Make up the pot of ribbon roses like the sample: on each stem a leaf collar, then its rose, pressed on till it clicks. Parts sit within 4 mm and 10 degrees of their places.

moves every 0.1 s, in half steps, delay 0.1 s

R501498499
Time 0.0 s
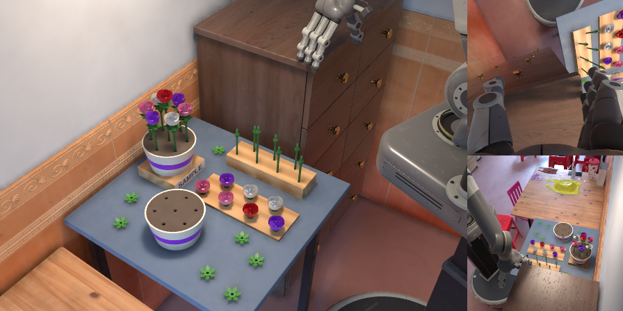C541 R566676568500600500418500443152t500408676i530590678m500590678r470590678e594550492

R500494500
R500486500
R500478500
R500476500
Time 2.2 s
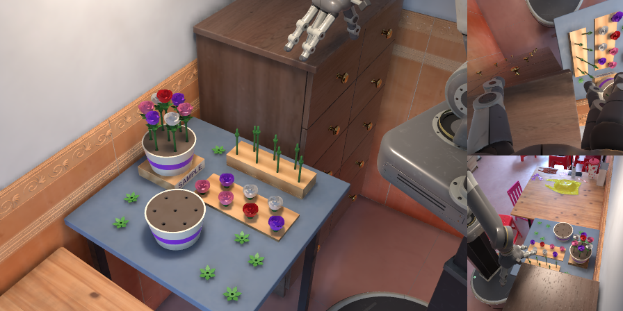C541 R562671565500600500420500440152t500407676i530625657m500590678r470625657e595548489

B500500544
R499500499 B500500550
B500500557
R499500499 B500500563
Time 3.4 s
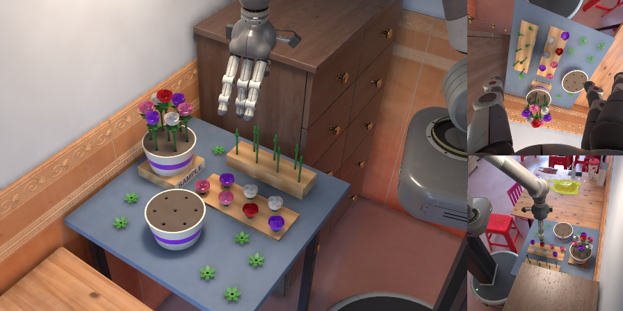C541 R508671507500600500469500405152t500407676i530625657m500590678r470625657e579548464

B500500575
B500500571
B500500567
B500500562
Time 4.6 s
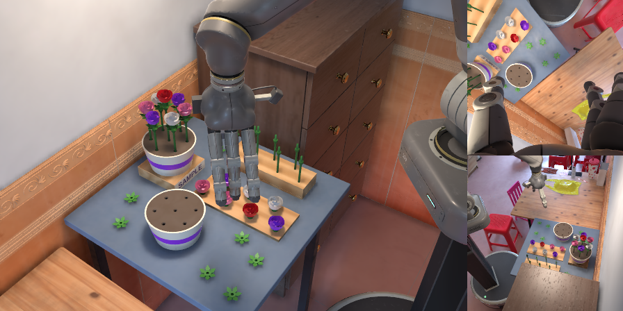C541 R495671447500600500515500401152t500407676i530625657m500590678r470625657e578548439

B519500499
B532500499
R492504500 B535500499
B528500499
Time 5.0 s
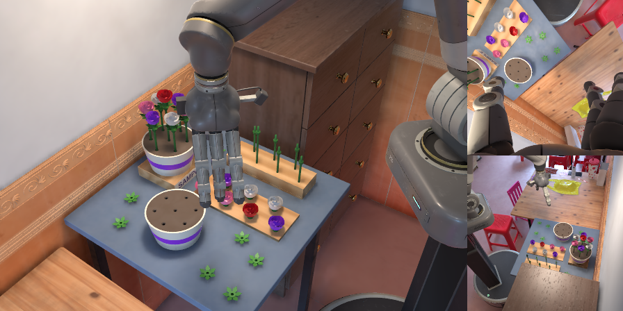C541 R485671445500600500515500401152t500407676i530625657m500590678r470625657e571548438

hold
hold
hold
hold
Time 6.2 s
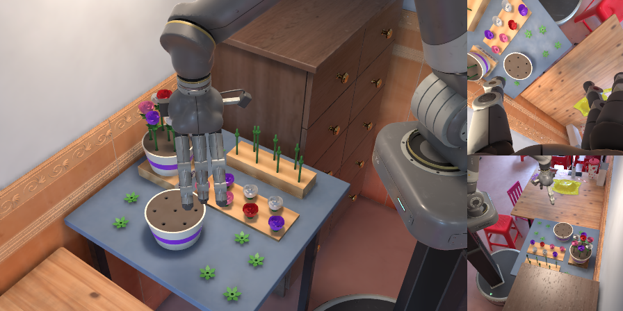C541 R481672445500600500513500401152t500410676i530625657m500587679r470625657e563549437

R500544500500526500500t500510499m500490499
R501558499499534501500t500508499m500490499
R501566499499540501500t500507500m500489500
R501570499499544501500t500507500m500488500
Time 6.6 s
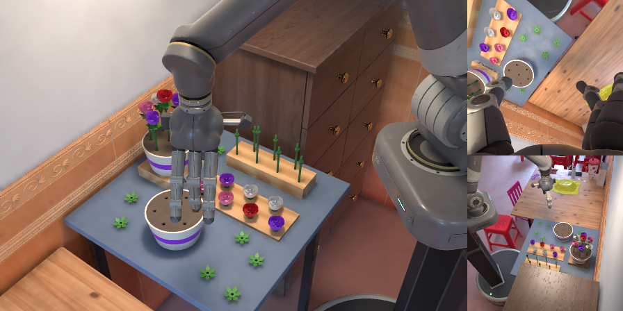C541 R481683445500600500490500401125t500423676i530625657m500572678r470625657e558551435

R501574499499544501500t500507500m500488500
R503574500499544501500t500507500m500488500
R501572501499544501500t500508500m500488500
R500572500499544501500t500508499m500488500e455534479
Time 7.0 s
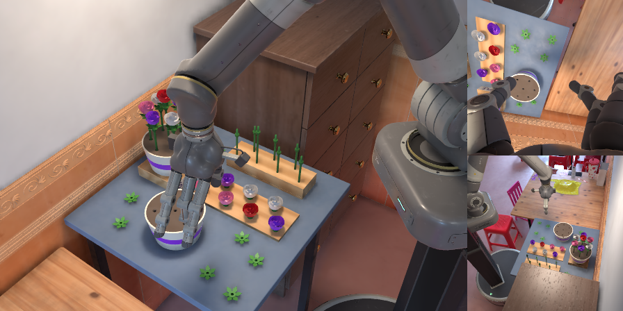C541 R481699445500600499456499410103t500431676i530625657m500557678r470625657e548557431

R501574499499544501500t500509499m500488495e454538477
R503574497499544501500t500509500m500488490
R501572499500544503500t500510500m500486483
R500572500500544503500t500510500
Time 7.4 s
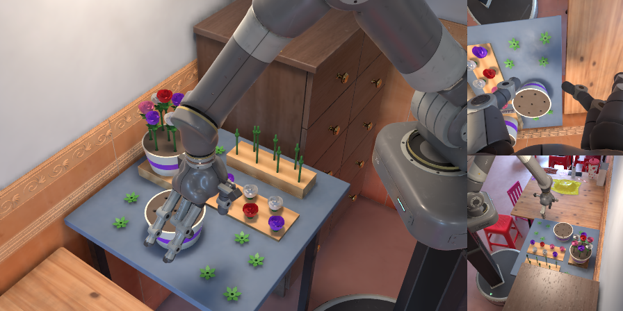C541 R481716444499600498428498431077t500440676i530625657m500540671r470625657e538566426

R501572499499544501500t500510499m500497492
R501572499500544503500t500512492m500499498
R501572499500544503500t500512488
R503572497498544504500t500512484e461550496
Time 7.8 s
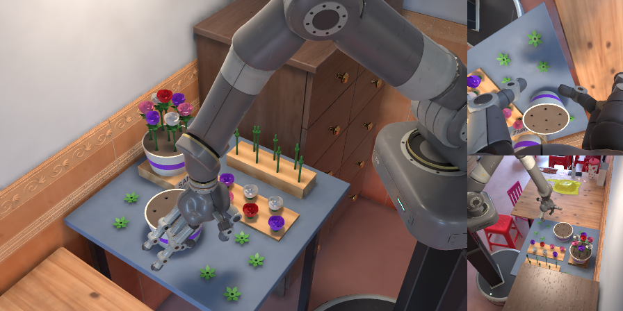C541 R481733444498600499409498460056t500454672i530625657m500534660r470625657e528576424

R501570499500542503500t500509493i500499501m500496499r500499501e463550499
R501560499500536503500t500508501i500495505m500486495r500495505e469544505
R500548500500528503500t500497503i500501500m500501500r500501500
R500530500499520501500t500499496i500501499r500501499
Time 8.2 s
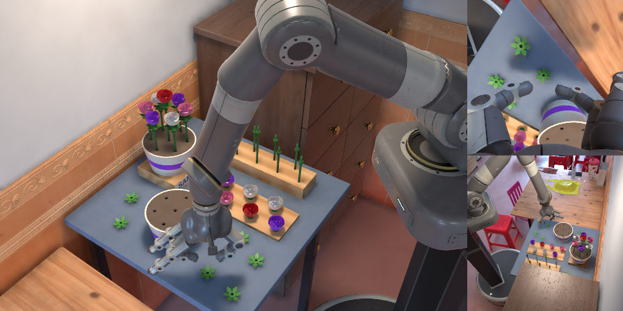C541 R482747444496600500401496489036t500466663i530623659m500526657r470623659e520587423

R501518499499512501500
R500508500i500502498m500503501r500502498
hold
hold
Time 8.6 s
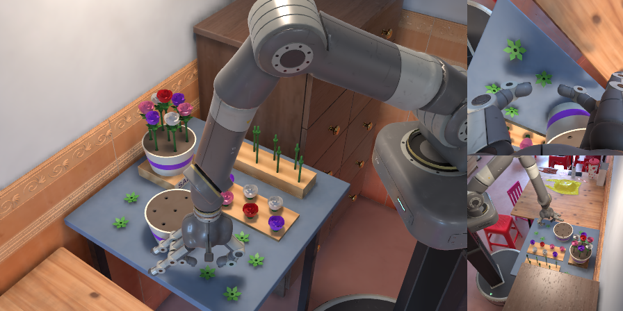C541 R482751444495600500400495497045t500465658i530622659m500533660r470622659e517591423

hold
R500506500
R500516503
R498526504
R498534504
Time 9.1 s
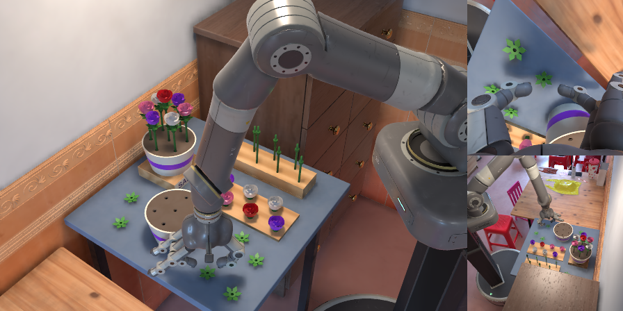C541 R482753444495600500400495497045t500465658i530623659m500533660r470623659e516592424

R498528504
R500518500
R500508500
hold
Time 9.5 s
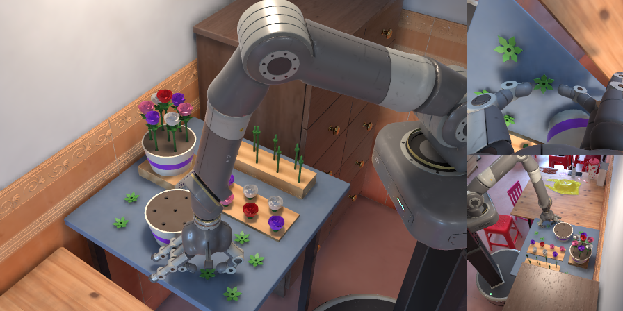C541 R481758445495600500400495497045t500465658i530623659m500533660r470623659e513596427

R500500500
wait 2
R500502500
R500506500
R500506500
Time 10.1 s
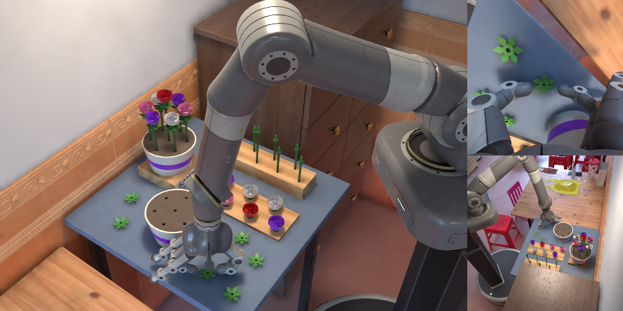C541 R481759445495600500400495497045t500465658i530623659m500533660r470623659e513597428

R500504500
R500504500
R500504500
R500504500
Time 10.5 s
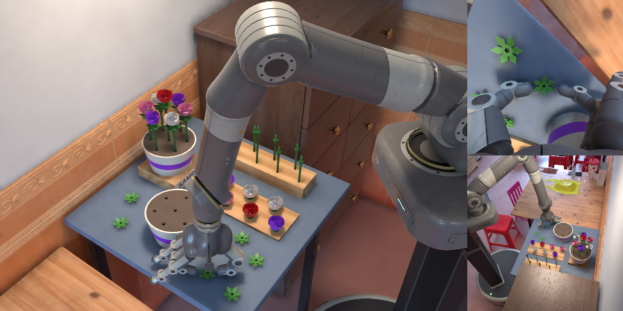C541 R481760445495600500400495497045t500465658i530623659m500533660r470623659e512598428

R500504500
R500504500
R500504500
R500504500
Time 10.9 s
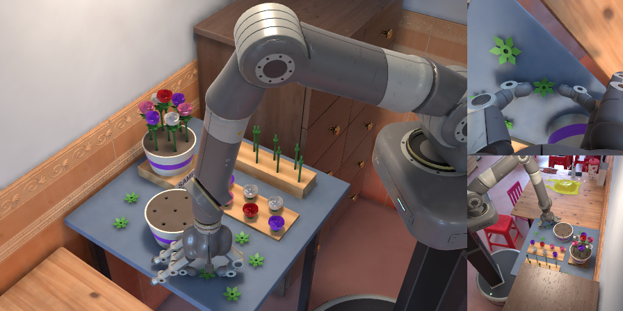C541 R481761444495600500400495497045t500465658i530623659m500533660r470623659e512598429

R500504500
R500506500
R500508500t500500501
R500500500
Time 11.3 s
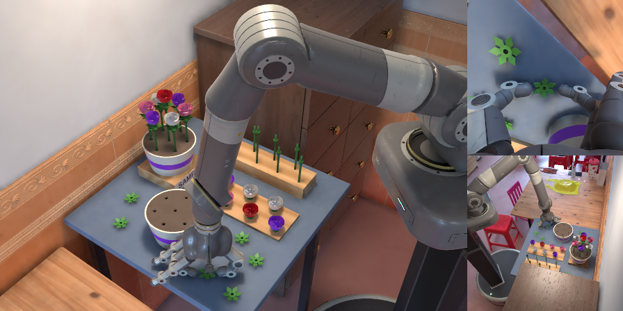C541 R482762444496600500400496497045t500465657i530623659m500533660r470623659e512599428

hold
hold
hold
hold
Rt500499501
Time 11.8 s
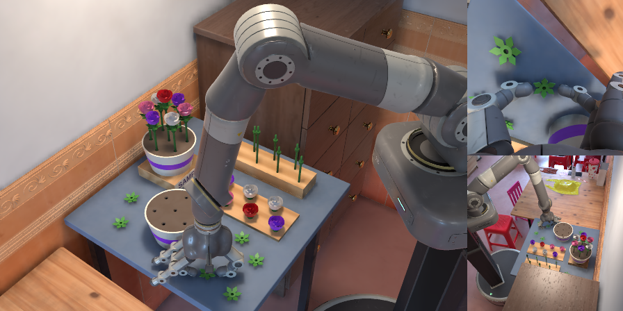C541 R482761444495600500400495497044t500465658i530623659m500533660r470623659e512599428

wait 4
R499500501
R499496501
R500494500t500510500i500502498m500492500r500502498
Rm500488500
Rt500513499m500488500
Rt500510500m500488500
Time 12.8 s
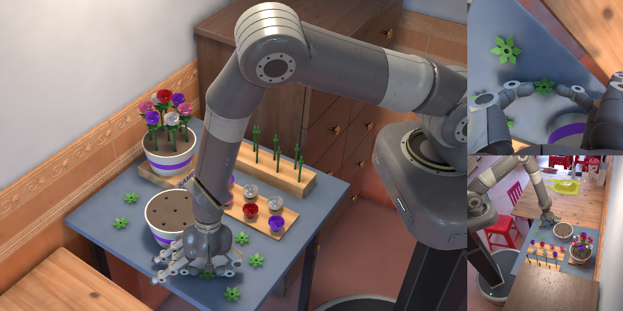C541 R482761444495600500400495497033t500471658i530622659m500527660r470622659e512598428

Rt500504500m500499500
Rt500496499i500502498m500497498r500502498
Rt500497498i500499501m500496497r500499501
Ri500497503r500497503
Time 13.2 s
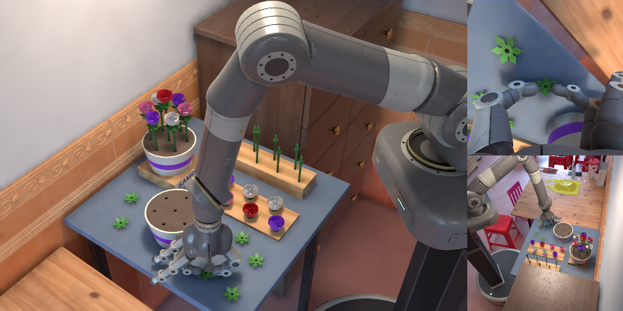C541 R481760444495600500400495497023t500476659i530622660m500522660r470622660e512598428

Rt500502499i500496503m500494499r500496503
Ri500496503m500495499r500496503
Rt500503499i500496503r500496503
Ri500495504r500495504
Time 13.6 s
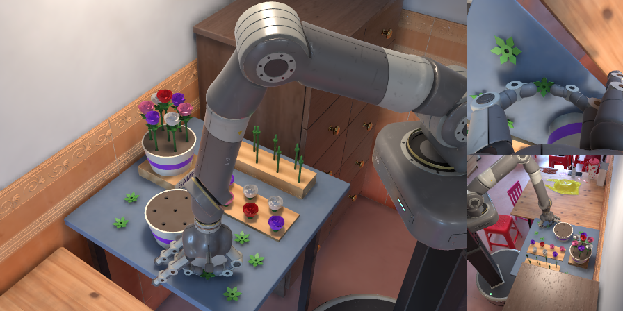C541 R481761444495600500400495497023t500473657i530617663m500519659r470617663e512598428

hold
R500496500i500497502r500497502
R500486500i500500499r500500499
R500466500
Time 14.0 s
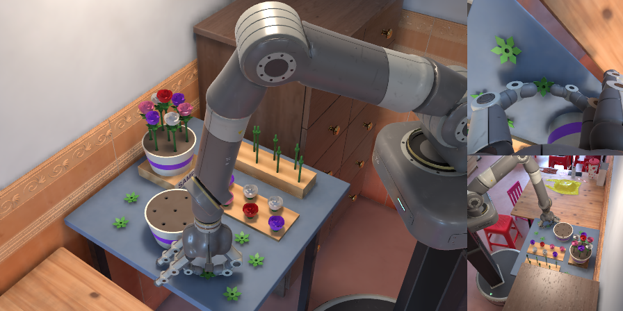C541 R481760445495600500400495497021t500474657i530612667m500519659r470612667e512597428

R500444500t500503499i500498501m500495498r500498501
R503420503500502500500i500496503r500496503
R507400507
R516392518501506499500
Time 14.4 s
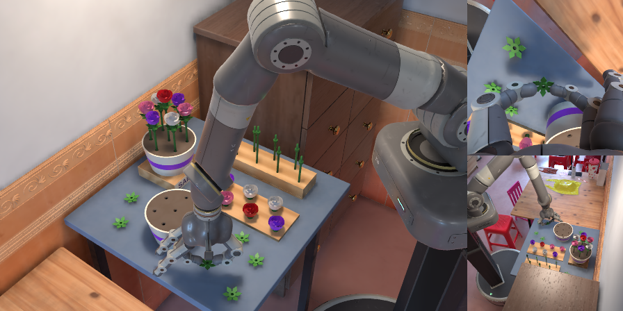C541 R482748445495600500400495497021t500474657i530611668m500518659r470611668e518588425

R530396532500514497500e564430478
R543418553500520497500
R558452574501528499500
R566476592501534499500
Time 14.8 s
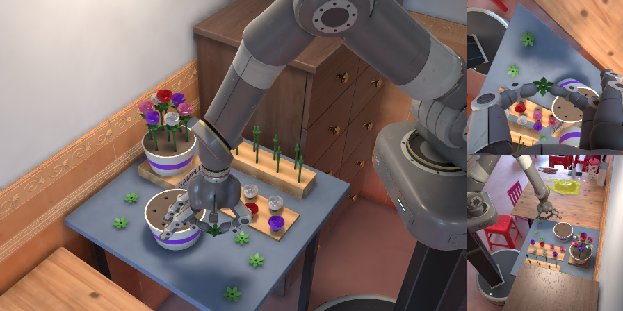C541 R488726452495600500400495507021t500474657i530608669m500518659r470608669e532572422

R566484600499536499500
R557488603499538499500
R547488606501540499500
R536488612501540499500e489506541
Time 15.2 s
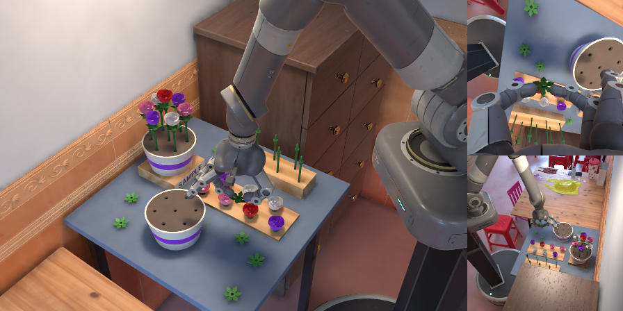C541 R501722473495600501406495534021t500474657i530608669m500518659r470608669e535566435

R526486613500538500500e483512540
R517486615500538500500
R508486618501538499500
R499488619501540499500
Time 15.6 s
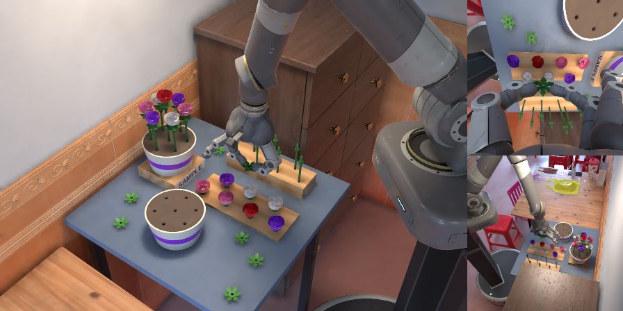C541 R507718499496600502421495561021t500474657i530608669m500518659r470608669e532568445

R490486616501538499500
R483486614500536500500
R478488611501536501500
R477490601503532500500e467550538
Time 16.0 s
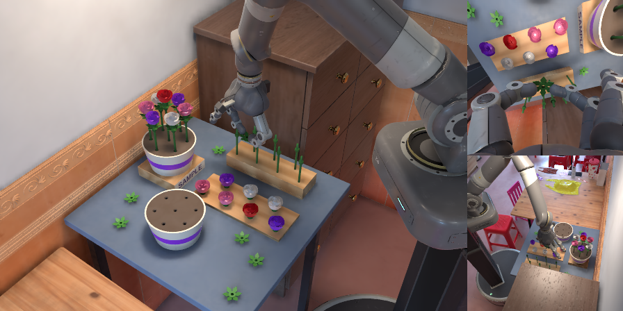C541 R506715525498600503442496581021t500474657i530608669m500518659r470608669e525576455

R477490584501526501500e473546533
R479492560501518501500e483532529
R487496539501512501500
R494498520501506501500
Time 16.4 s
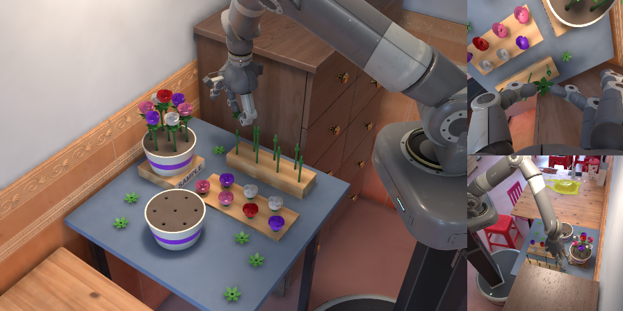C541 R501713544498600504460496592021t500474657i530608669m500518659r470608669e519586463

R498498507
hold
hold
hold
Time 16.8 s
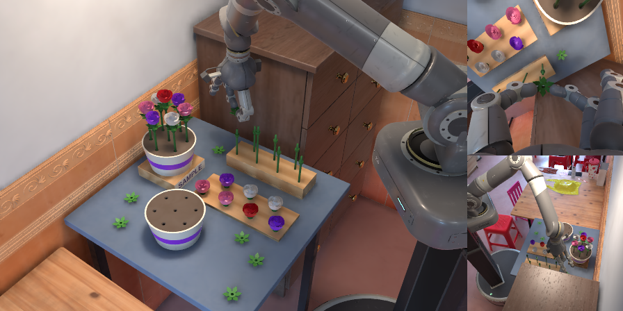C541 R500713546498600504463496593021t500474657i530608669m500518659r470608669e518587465

R499510499
R500522500
R501540501
R501552501
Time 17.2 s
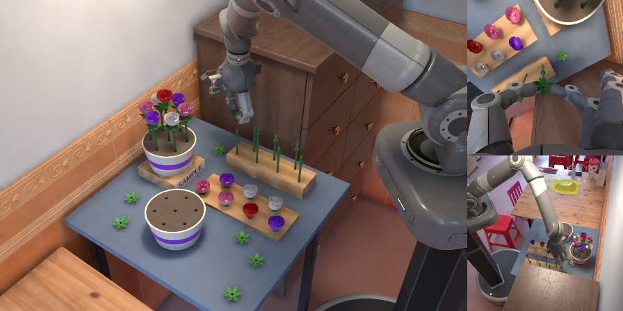C541 R500715546498600504463495593021t500474657i530608669m500518659r470608669e518588466

R501546501
R501534499
R501524499
R500516500
